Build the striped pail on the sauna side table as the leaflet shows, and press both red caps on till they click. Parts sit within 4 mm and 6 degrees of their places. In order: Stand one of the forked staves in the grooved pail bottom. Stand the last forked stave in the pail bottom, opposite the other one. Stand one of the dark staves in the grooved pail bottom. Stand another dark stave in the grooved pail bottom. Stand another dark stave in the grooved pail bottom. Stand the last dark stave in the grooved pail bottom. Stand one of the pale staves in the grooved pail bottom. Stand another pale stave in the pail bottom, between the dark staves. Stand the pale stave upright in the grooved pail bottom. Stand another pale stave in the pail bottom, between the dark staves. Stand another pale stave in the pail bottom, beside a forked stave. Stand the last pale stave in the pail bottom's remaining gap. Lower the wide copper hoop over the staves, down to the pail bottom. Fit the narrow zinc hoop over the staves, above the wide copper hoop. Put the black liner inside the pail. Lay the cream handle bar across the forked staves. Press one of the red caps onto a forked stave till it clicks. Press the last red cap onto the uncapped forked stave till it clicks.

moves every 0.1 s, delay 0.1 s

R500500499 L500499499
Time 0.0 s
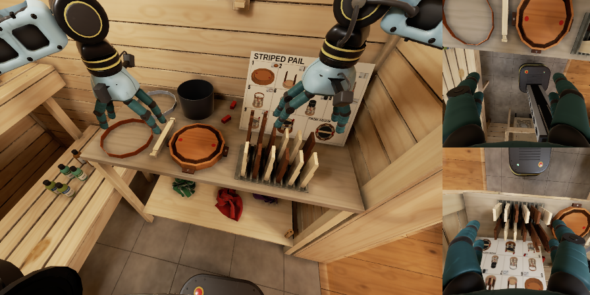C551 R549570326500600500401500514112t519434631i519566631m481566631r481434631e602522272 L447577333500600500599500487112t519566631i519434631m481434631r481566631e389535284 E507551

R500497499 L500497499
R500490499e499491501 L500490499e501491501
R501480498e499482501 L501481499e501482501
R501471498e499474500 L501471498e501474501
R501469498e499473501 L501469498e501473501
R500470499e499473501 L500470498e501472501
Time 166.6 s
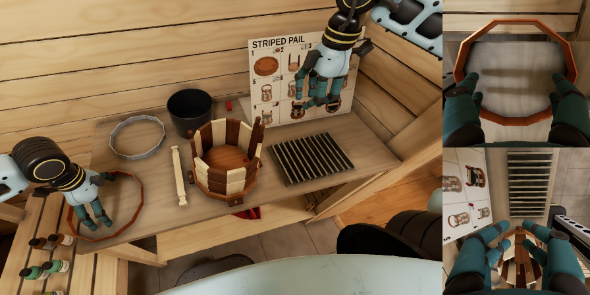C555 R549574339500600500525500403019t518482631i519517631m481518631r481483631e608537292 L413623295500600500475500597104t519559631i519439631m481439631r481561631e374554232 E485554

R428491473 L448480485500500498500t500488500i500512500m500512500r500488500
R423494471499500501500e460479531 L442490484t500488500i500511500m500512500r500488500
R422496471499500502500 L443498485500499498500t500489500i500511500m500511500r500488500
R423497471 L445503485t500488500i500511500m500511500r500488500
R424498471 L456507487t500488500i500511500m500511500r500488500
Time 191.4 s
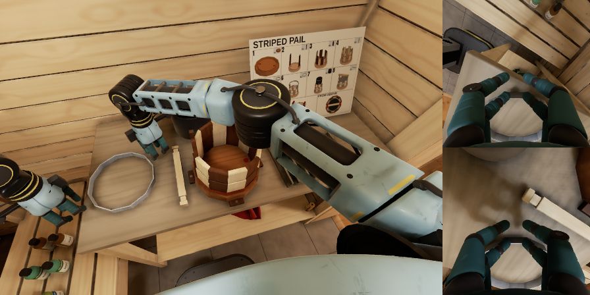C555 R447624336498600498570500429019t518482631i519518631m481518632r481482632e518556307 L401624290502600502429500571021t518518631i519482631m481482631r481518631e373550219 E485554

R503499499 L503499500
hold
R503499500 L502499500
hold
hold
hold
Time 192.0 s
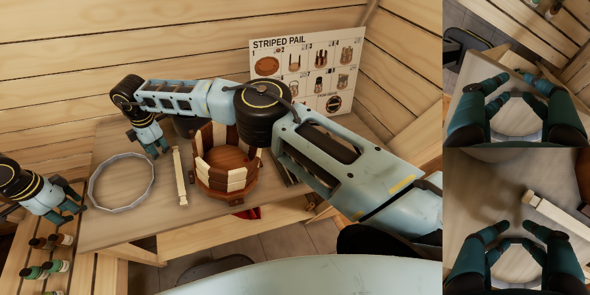C555 R448623336498600498570500429019t518482631i519518631m481518632r481482632e518556307 L401624290502600502429500571021t518518631i519482631m481482631r481518631e373550219 E485554

R502502499 L501502500
R502506499 L501506500
R501513500 L501513501
R500517499 L502517502
R498515497 L504515504
R496510494 L507510506
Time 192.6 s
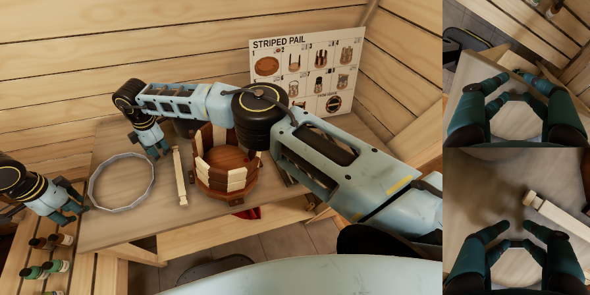C555 R447628337498600498570500429019t518482631i519518631m481518632r481482632e517558306 L401628291502600502429500571021t518518631i519482631m481482631r481518631e373551222 E485554

R495505492 L508504507
R495501492 L508501506e500497512
hold
Rm500500499 L504498502
R499495496r500500499 L504494502m500499500
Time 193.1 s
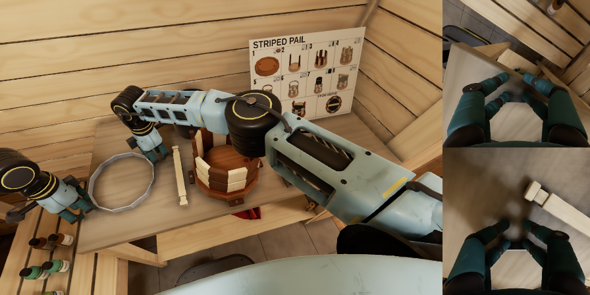C555 R446630335498600498570500429019t518482631i519518631m481518632r481482631e515559304 L403630293502600502429500571021t518518631i519482631m481482631r481518631e373551225 E485554

R499488496 L503488502
R499475496 L504475501
R500463495499499501500 L504463501
R502451495 L506450501
R505442496 L509442502
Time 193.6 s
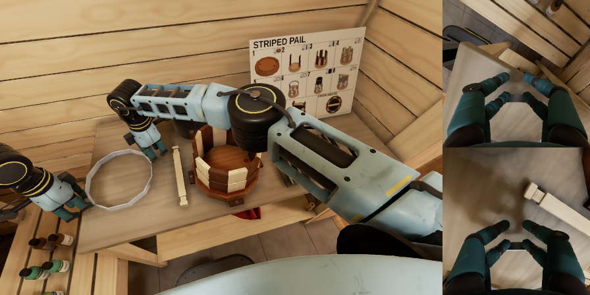C555 R446622335498600498570500429019t518482631i519518631m481518631r481482631e518554307 L403622293502600502429500571021t518518631i519482631m481482631r481518631e373549222 E485554

R509437497m500501500 L513437503
R513436497 L517436503501501499500m500499500
R519437498498500501500r500500501 L523437504
R524439499 L529439504e502481517
R531442500498499502500 L536443505501500498500m500498500
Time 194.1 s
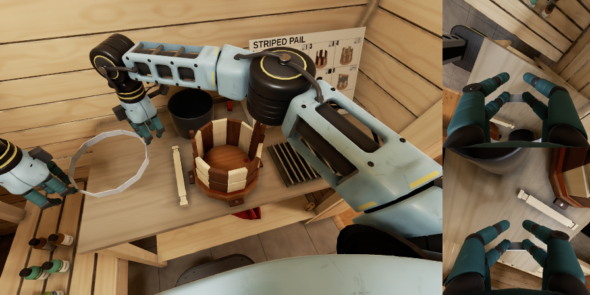C555 R451597336497600498570500429019t518482631i519518631m481518631r481482631e527541312 L409597293503600503429500571021t518518631i519482631m481482631r481518631e374544224 E485554

R538447501498499502500 L542447506501500498500
R545453501497499502500r500499500 L549453507502500498500
R551460502m500501501 L554460508502501498500m500498501
R555468503497499502500 L559468508502501497500
R559475504497499502500r500499500 L563474508502501497500e517475541
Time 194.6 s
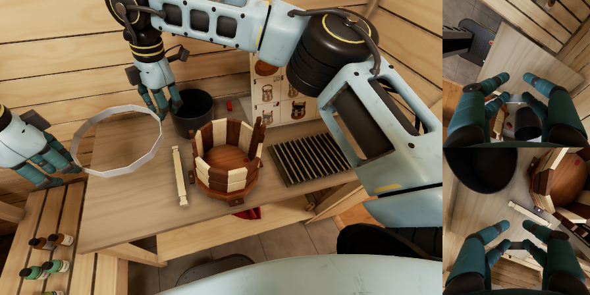C555 R469577338495600496570501429019t518482631i519518631m481518631r481482631e546533316 L426577296504600505429499571021t518518631i519482631m481481631r481518631e377535237 E485554

R561481504496499502500 L566481508502500497500m500499501r500502501e521475542
R563486504e555498498 L567486508503500497500e525476543
R564489504497499502500 L567490508503500496500e528480543
R564492504497499502500 L567492509503500496500e532481543
R564494504497500502500 L567494509503500496500e536482542
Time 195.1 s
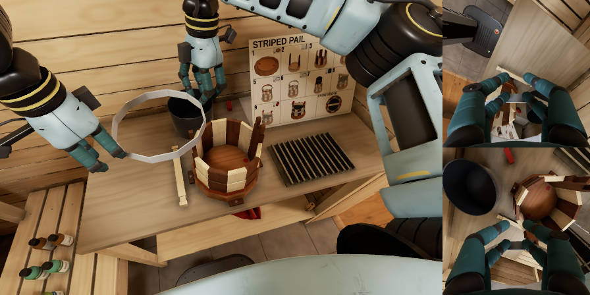C555 R494570341491599493570501429019t518482631i519518631m481517631r481482631e571533315 L452570299507599508429500571021t518518631i519482631m481482631r481518631e387525254 E485554

R563497504497500502500 L567497509503500496500e539484540
R560501504497499502500m500502500 L565501508m500499500r500502500
R554506503497499502500 L559506507503500497500
R541512501 L545512505503500497500
R526516499r500499500 L530516504m500499500
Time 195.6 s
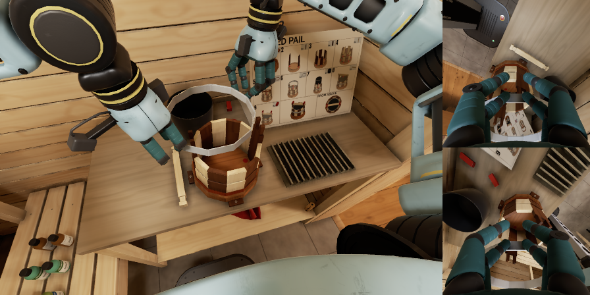C555 R520571344488599489570501429019t518482631i519518631m481518631r481482631e589537308 L477571301510599510430500571021t518518631i519482631m481482631r481518631e402520269 E485554

R511515497 L515515503
R501511497 L506511502
R498506496 Lm500499500
hold
hold
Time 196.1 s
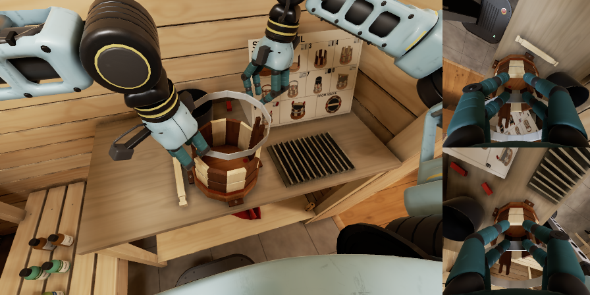C555 R525576344488599489570500429019t518482631i519518631m481518631r481482631e593539307 L483576302512599511430500571021t518518631i519482631m481482631r481518631e404522271 E485554

hold
Rm500502501
L501499501
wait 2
R497503496 L502495501
R496508496 L502493501
R496510496 L502495501
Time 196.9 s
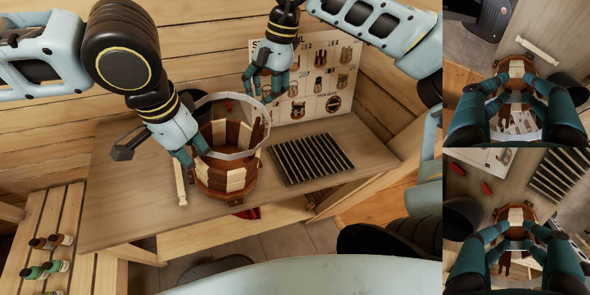C555 R526577344488599489570500429019t518482631i519518631m481518631r481482631e593540307 L483575302512599511430500571021t518518631i519482631m481482631r481518631e404522271 E485554

R496509496 L501500501
R496506496 L500503501
R494504495r500499501 L498504501
R494504495m500503501 L499505500e499500499
R495504496 L499508500
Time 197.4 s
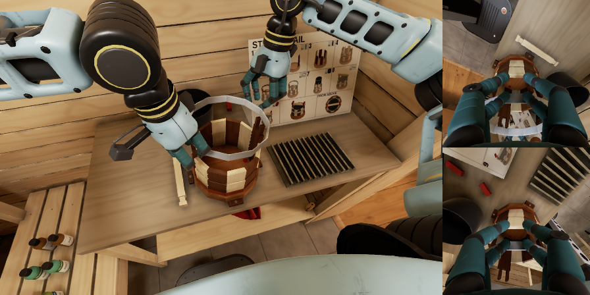C555 R525581344488599488570500429019t518482631i519518631m481518631r481482631e593541307 L482577302512599511430500571021t518518631i519482631m481482631r481518631e404522271 E485554

R497504496m500503500 L501510501
R498503496 L502511501
Rr500499500 L502508501
hold
hold
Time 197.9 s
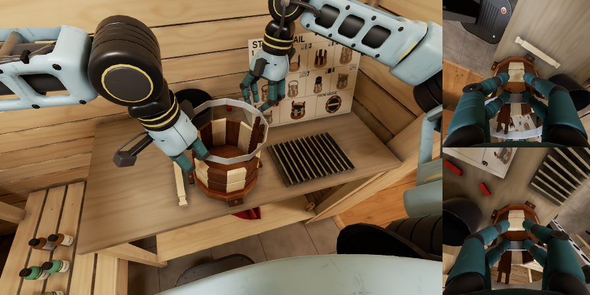C555 R525582344488599489570500429019t518482631i519518631m481518631r481483631e593541307 L482581302512599511430500571021t518518631i519482631m481482631r481518631e403523271 E485554

hold
R497501496m500501501 L501503501
R497505496 L502508501
R497513496r500498501 L502516501
R497520496r500498500 L502523501
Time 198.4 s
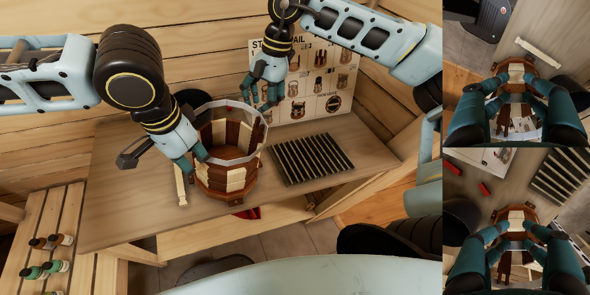C555 R525584344488599489570500429019t518482631i519518631m481518631r481482631e593542307 L482583302512599511430500571021t518518631i519482631m481482631r481518631e403524272 E485554

R497526496 L501528501
R497530495 L501531501e503510506
R497532495 L502532501
R497532495m500502500 L502532501
R497530496 L502530501m500499501
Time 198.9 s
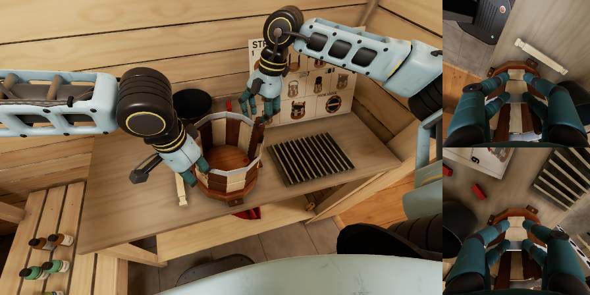C555 R525596344488599488570500429019t518482631i519518631m481518631r481482631e594546307 L482597302511599511430500571021t518518631i519482631m481482631r481518631e404529274 E485554

R497527496 L501527501
R497522496 L501521501
R497516496 L501515501
R497509495 L501508501
hold
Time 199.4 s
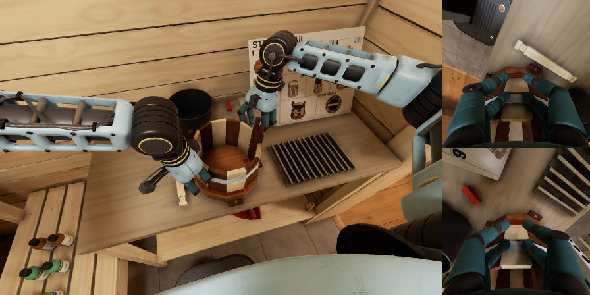C555 R525606344488599489570500429019t518482631i519518631m481518631r481482631e594550306 L482606302512599511430500571021t518518631i519482631m481482631r481519631e404533276 E485554

Rr500499501 Lm500498500
R497500496
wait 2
R501498500t500488500i500512500m500514500r500486501e500497501 L498498497
R505496504t500477500i500524500m500529499r500470499e500497500 L493495493
R507488506t500467500i500534500m500545496r500453496e501494500 L490487491
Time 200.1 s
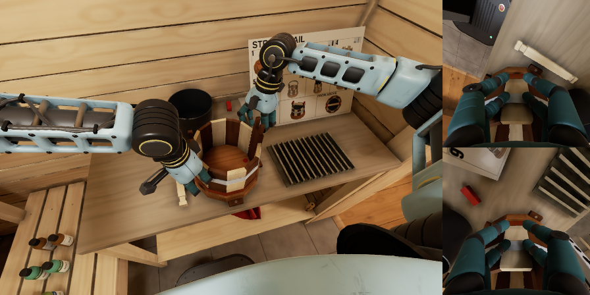C555 R525606344488599488570500429030t518476632i519523632m481523631r481478632e594549306 L482606302512599512430500571021t518518631i519482631m481481631r481519631e403533275 E485554

R507477506t500470499i500532499m500539496r500460496 L488477491500500501500m500499500
R504462504t500480499i500522499m500519499r500480499 L481464493499500502500m500501500r500499500
R498451503501498500500m500504501r500496501 L471454496497500503500
R480449509503489498500r500503502 L460446497495500504500
R460457516506479495500 L454443498494500505500
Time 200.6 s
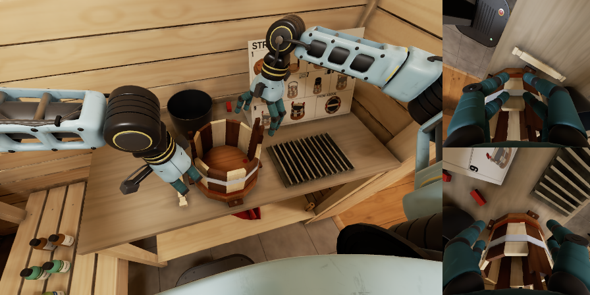C555 R527594347488599489571501430100t518442631i519558631m481561630r481438630e593545307 L474594299510599511429499571021t518518631i519482631m481481631r481519631e396528267 E485554

R442474524509469493500 L452445498494500506500e482485470
R432492529512464493500m500499501r500501500e425486525 L453450498494500506500e486487473
R429506530513461494500 L455458497494500506500e488490476
R429514530515461495500 L458467497494500505500e489495480
R430518530516461497500 L470485497495500504500
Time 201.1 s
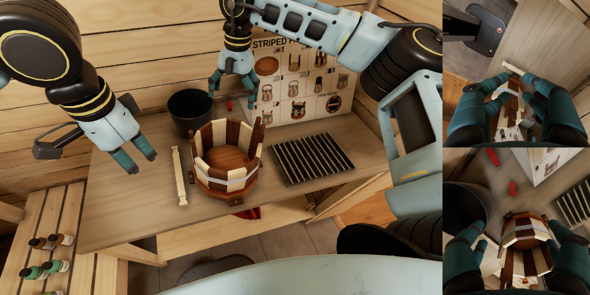C555 R503586359500600498595500469101t518441631i519559631m481559631r481441631e563539317 L455572299503600503429500571021t518518631i519482631m481481631r481518631e389523255 E485554

R432521530516462499500 L483501498
R438522528515465501500 L494508499
R448522523513470502500
R466521515510480502500
R482518508506489502500
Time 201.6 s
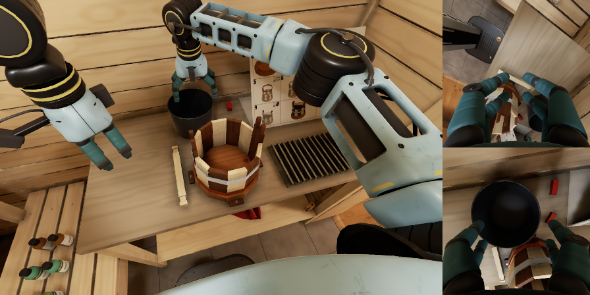C555 R477594371497599516598499519101t518441631i519559631m481559631r481441631e539543316 L449571298500600499429501571021t518518631i519482631m481481631r481518631e388524254 E485554

R494513503
hold
hold
hold
hold
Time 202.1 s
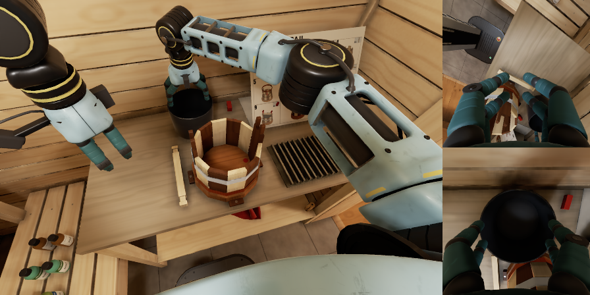C555 R474598373495598520597500525101t518441631i519559631m481559631r481441631e538545316 L449571298500600499429500571021t518518631i519482631m481481631r481518631e387524254 E485554

R502505501
R503511502
R503520502
R503525501
R502525500
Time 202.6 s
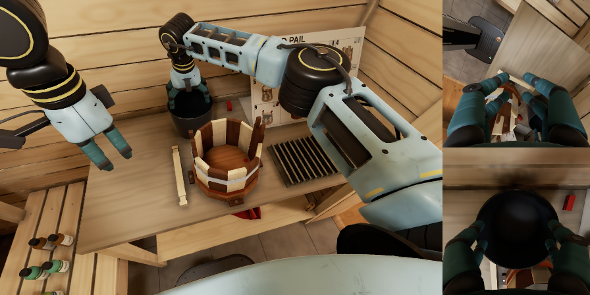C555 R474604374495598520597500525101t518441631i519559631m481559631r481441631e538547316 L449571298500600499429501571021t518518631i519482631m481481631r481518631e388524254 E485554

R501521499
R501512498
R501506498
hold
hold
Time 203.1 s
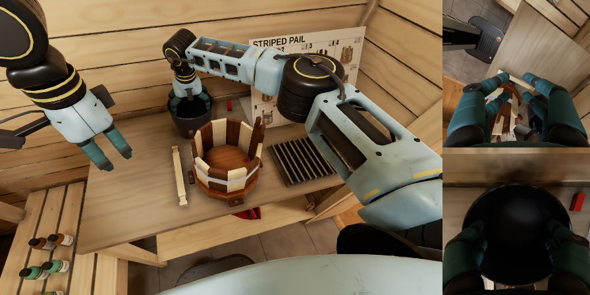C555 R474610374495598520597500525101t518441631i519559631m481559631r481441631e538550316 L449571298500600499429500571021t518518631i519482631m481481631r481518631e388524254 E485554

hold
Rt500494500i500506500m500506500r500494500
Rt500493500i500507500m500507500r500493500
Rt500494500i500506500
Rt500495499i500505499
Ri500506499m500504499
Rt500494498i500507498m500504498r500497499
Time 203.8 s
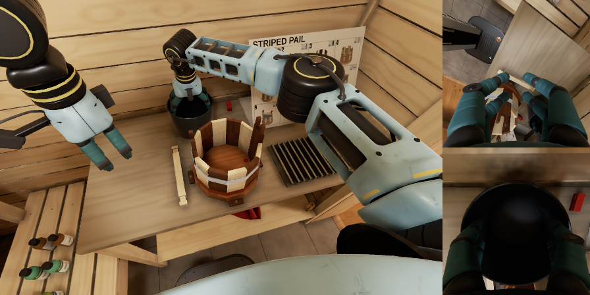C555 R474610374495598520597500525107t518438633i519561633m481563633r481436632e538550316 L449571299500600499429500571021t518518631i519482631m481481631r481518631e387524254 E485554

R501498499t500493498i500508497m500505498
R501493499t501492497i500509496
R501483499t501491497i500511496m500506498r500496499
R502465498t501491496i500512495m500507497
R503448496t501490496i500513495m500508497
R506433491t501489495i500514494m500509496r500496498
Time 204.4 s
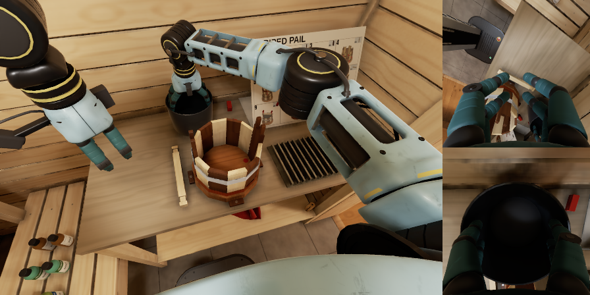C555 R474601373495598520597500525107t518438633i519561633m481563633r481435632e539546316 L449571298500600499429501571021t518518631i519482631m481481631r481518631e388524254 E485554

R509425485i500515494
R514422477t501488495i500516493m500510496r500495498
R519424469500500500500t501487494i500516492m500510495r500495498
R526432457i500517492m500511495
R531442448t501486493i500518491r500494497
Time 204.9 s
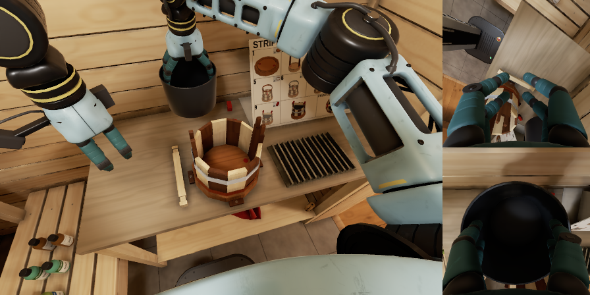C555 R480570364494598521597500525107t519438633i519561633m481563632r481436632e549531316 L449571298500600499429501571021t518518631i519482631m481481631r481518631e388524254 E485554

R536455441t500485493i500519491m500512495
R539466437t500484492i500520490m500513494
R539475436i500521490r500493497
R539480437t501483492m500514494
R537485440t501482492i500522489r500492497e538492488
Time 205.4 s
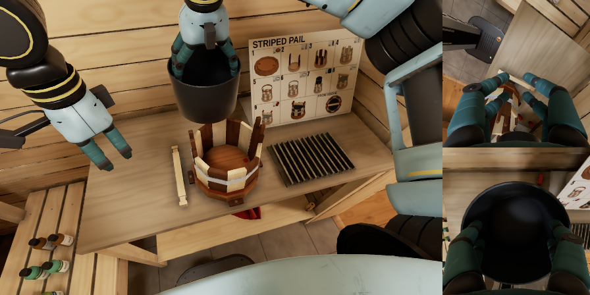C555 R495555339494597522597500525108t518438632i519562633m481563632r481436632e569525313 L449571299500600499429501571021t518518631i519482631m481481631r481518631e387524254 E485554

R533490445i500523488m500515493e536486484
R524499459t501481491i500524488r500491496e526489487
R514506475t501480490i500525487m500516492
R506508489
R502505496t501479490i500526486m500517492r500490496
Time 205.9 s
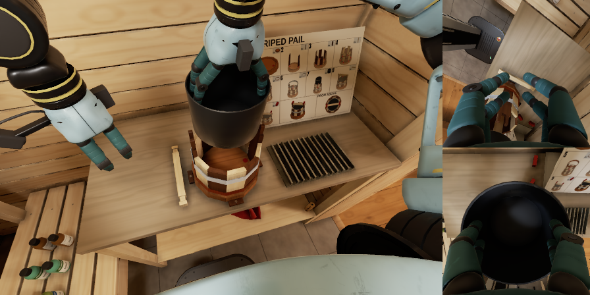C555 R504555323494598521597500525108t518438632i519561633m481563632r481436632e580522309 L449572299500600499429501571021t518518631i519482631m481481631r481518631e387524254 E485554

Rt502478489i500527485m500518491
Ri500528485r500490495
Rt502477488i500529484r500490495
Rm500520490
Rt502476487i500530483r500489495
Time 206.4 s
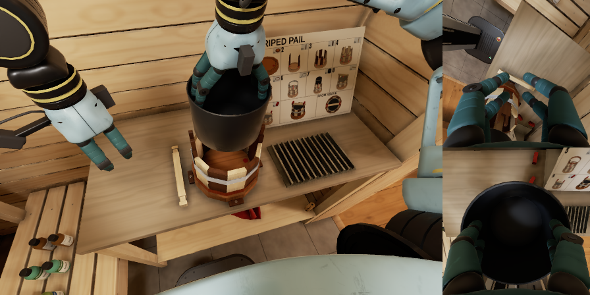C555 R504556323495598520597500525108t518437632i519561633m481563632r481436631e580523309 L449572299500600499429500571021t518518631i519482631m481481631r481518631e387524254 E485554

Ri500531482m500521490
Rt502475486i500532481m500521489
Rt502474486m500522489r500488495
Rt502474485i500533480m500522488
R501504499t502473485i500534480m500523488
R501511500t502472484i500535479m500523487r500487494
R501524500t502472484i500535478m500524487
R501536499t502471483i500536476m500524486r500486493
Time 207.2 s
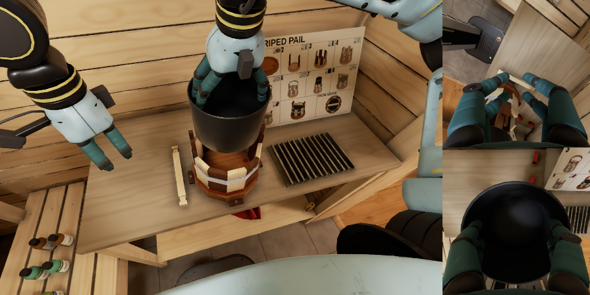C555 R504561323495598520597500525108t518437632i519561634m481563632r481436632e581524309 L449572299500600499429500571021t518518631i519482631m481481631r481518631e387524254 E485554

R500546499m500525486
R500549498t502470482i500538475m500526486
R501550498i500538474m500526486
R501550498t502469481i500539473m500527485r500485493e504517503
R501550498t502468480i500539472r500485492
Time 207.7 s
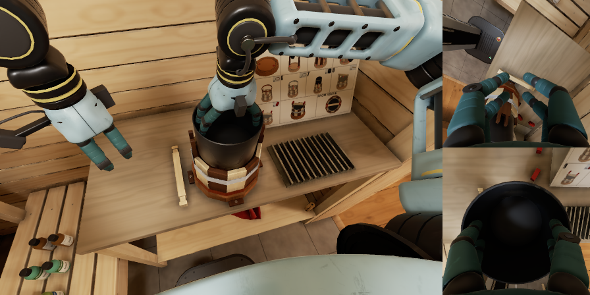C555 R504580323495598520597500525108t518438632i519562633m481563632r481436632e583533311 L449572299500600499429501571021t518518631i519482631m481481631r481518631e387524254 E485554

R500549499i500540471m500527484r500484492
R500543499t503467480i500540471m500528484
R501536499i500539471m500528483r500483492
R501528498i500539472m500528483
R501522498i500538473m500529482r500482492
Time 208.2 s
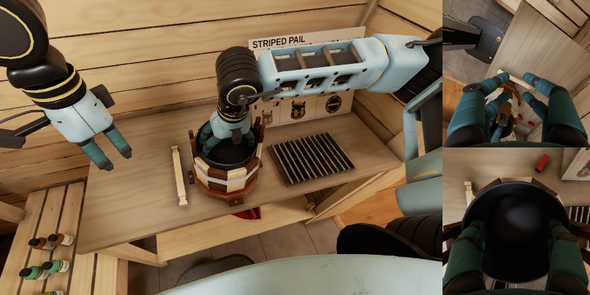C555 R504598323495598520597500525107t518438633i519561634m481563633r481436632e583539312 L449571299500600499429500571021t518518631i519482631m481481631r481518631e387524254 E485554

R500513498i500537474m500529481r500482491
Ri500537474m500530480
Rt503468480i500536475m500531480r500482490
Rr500482490
Rt503469480m500533480r500482490
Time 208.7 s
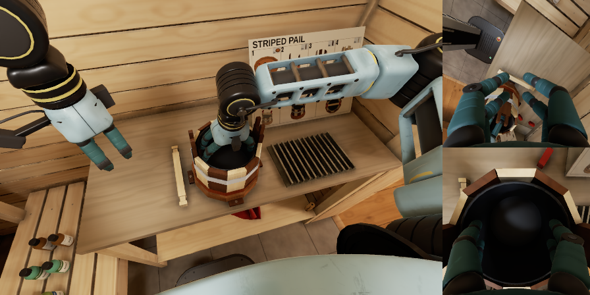C555 R504601323495598520597500526108t518437633i519561632m481562632r481435631e583541313 L449572299500600499429500571021t518518631i519482631m481481631r481518631e387524254 E485554

Rt503470481
R501500499t501496495i500505495m500503496r500502498 Lt500506500i500494500m500494500r500506500
R501501499t500506498i500493499m500492499r500510500
Rt500509499i500488500m500489500r500512500
Rt500514501i500491502m500486501r500514501 Lt500502500i500497500r500503500
R500496499t500506500i500492501m500493501r500506500 L501501500500498500500t500501500
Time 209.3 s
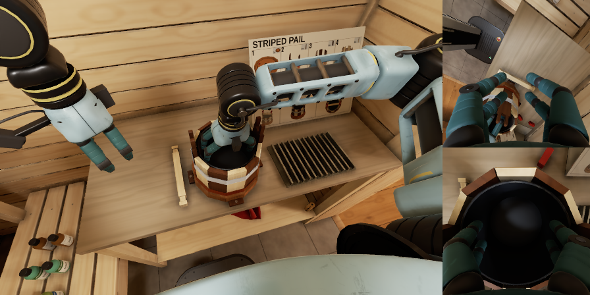C555 R504602323495598520597500525095t519444631i519555630m481555631r481444631e583541312 L449571299500600499429500571032t518524631i519476631m481476631r481524631e387524254 E485554

R500490499t500505500i500494500m500495500r500505500 L503503504500494499500
R500480500i500494501m500495501r500505501 L507508512499487498500
R501466500t500513500i500481500m500480500r500520500 L513516523498476497500
R503451501t500504500i500494500m500495500r500505500 L518525534497466495500
R507438502t500499500i500503499m500503499r500498499 L523536543497456493500e520509530
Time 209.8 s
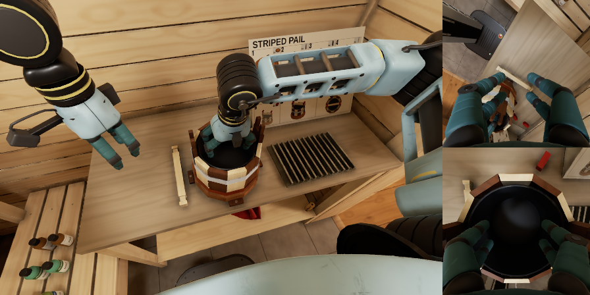C555 R504594323495598520597500525070t519456631i519541632m481541632r481459632e584537312 L452575304503600498418504557034t518525631i519475631m481476631r481525631e391525260 E485554

R514431504499500499500t500495500 L525547546498452491500e520514530
R525430507498500499500r500494500 L524556545499452491500e519518528
R538436511496500499500i500503500m500503500 L522563539501457492500
R552450517495500498500 L517568532502465494500
R563466521494500498500 L513569524502474495500
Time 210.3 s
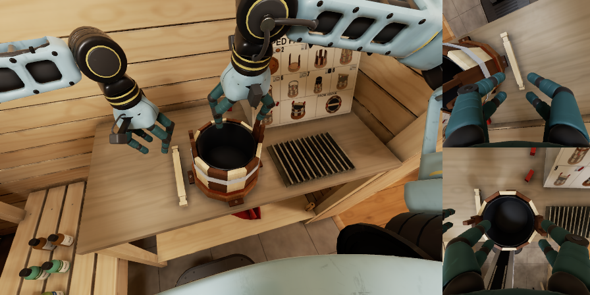C555 R513567326495598518597500525080t519452631i519548631m481547631r481452631e592530305 L462597322515599499401515495034t518525631i519475631m481476631r481525631e399533272 E485554

R570484524494500498500e538510474 L509566515502483496500e509529514
R573497524494500498500e537513472 L505557508502490497500
R574507524494500497500 L502542503
R574513524494500497500 L500527500
R573516524494500497500
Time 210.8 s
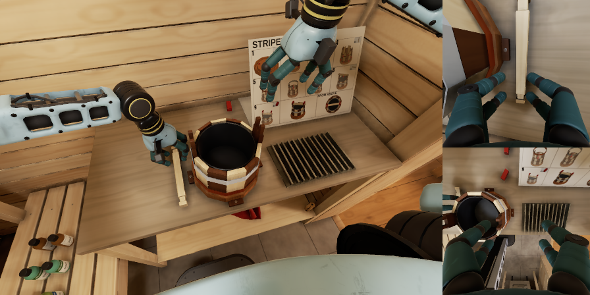C555 R543562336496600509597501526080t519452631i519548631m481548631r481452631e607536293 L465621328519598503405519475034t518525631i519475631m481476631r481525631e402543276 E485554

R571516524494501497500
R565515521495501497500 L499501499
R553514517496501497500
R535514510
R518512505499500498500
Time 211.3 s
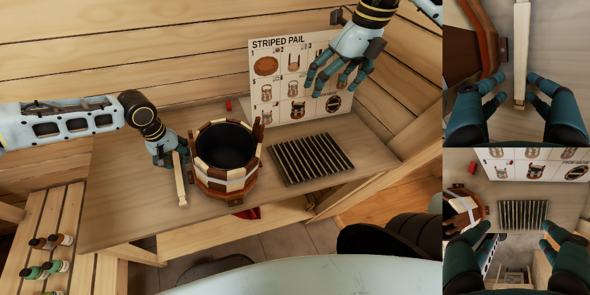C555 R569569345499600501597501525080t519452631i519548631m481548631r481452631e613541287 L465623328519598504405519475034t518525631i519475631m481476631r481525631e401543276 E485554

R507508501
hold
hold
hold
hold
hold
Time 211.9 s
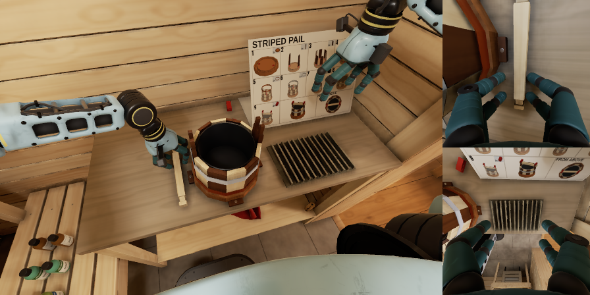C555 R573571346500600500597500525080t519452631i519548631m481548631r481452631e613542286 L465623328519598504405519475034t518525631i519475631m481476631r481525631e402543276 E485554

R498499499
R497499498 L498500498
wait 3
R499499499
hold
hold
L499503498
L498509497
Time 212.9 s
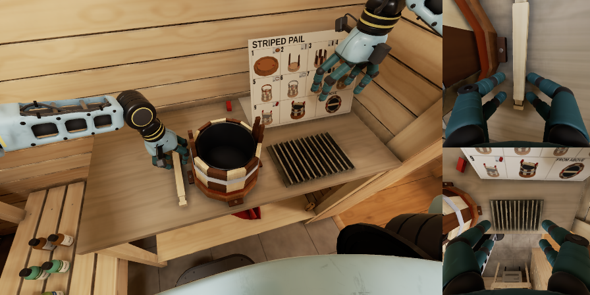C555 R572571346500600500597500525080t519452631i519548631m481548631r481452631e613542286 L464623328519598504405519475034t518525631i519475631m481476631r481525631e401543276 E485554

L498514497500499500500
L498517498
L499514498
hold
hold
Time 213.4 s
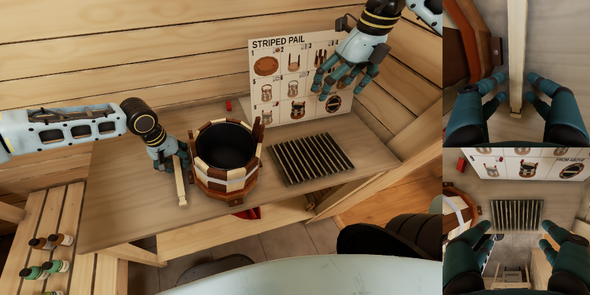C555 R572571346500600500597500525080t519452631i519548631m481548631r481452631e613542286 L464629327519598504405519475034t518525631i519475631m481476631r481525631e402546276 E485554

hold
Lt500493500i500506500m500505500r500493500
Lt500490500r500490500
Lt500495500i500506500m500505500r500495500
Lt500495500i500506500m500505500r500495500
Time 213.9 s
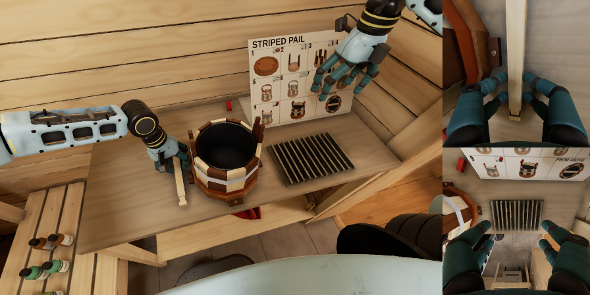C555 R572571346500600500597500525080t519452631i519548631m481548631r481452631e613542286 L464629327519598504405519475021t518517631i519480631m481480631r481518631e402546276 E485554

Lt500499500i500506500m500505500r500497500
Li500502499m500502499r500498499
Lt500493497i500511496m500511496r500489496
Lt500487494i500520491m500519492r500481491
Lt500484493i500524489m500523490r500476489
Lm500523490
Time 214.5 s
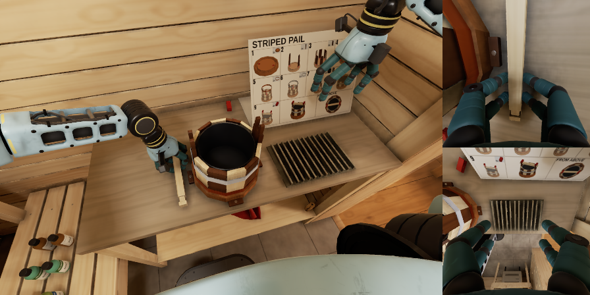C555 R572571346500600500597500525080t519452631i519548631m481548631r481452631e613542286 L464629327519598504405519475017t518516630i519483631m481483631r481515630e402546276 E485554

L499498499
L499492499
L499483499
L500467499e498482497
L500452498
L500437499
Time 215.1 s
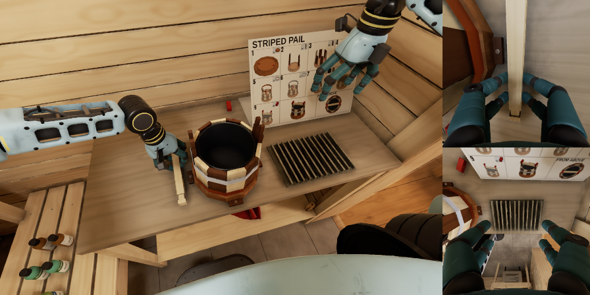C555 R572572346500600500597500525080t519452631i519548631m481548631r481452631e613542286 L464623327519598504405519475017t518516630i519483631m481483631r481515630e400542275 E485554

L501427498500499500500
L502422498500496501500e500467491
L505420498500492501500e505464492
L509420497499486501500e510463494
L515422495499478501500e516462496
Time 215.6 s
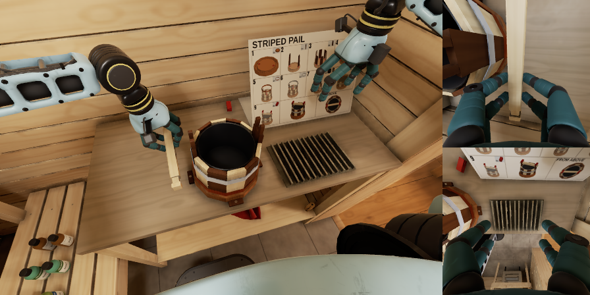C555 R572571346500600500597500525080t519452631i519548631m481548631r481452631e613542286 L465592327518598506407519469017t518516630i519483631m481483631r481515630e400527271 E485554

L524430493498466502500e524461498
L531443492498455503500e533461501
L537464491497448503500e539466504
L539483491497444502500e542472506
L539499491497443501500e544478507
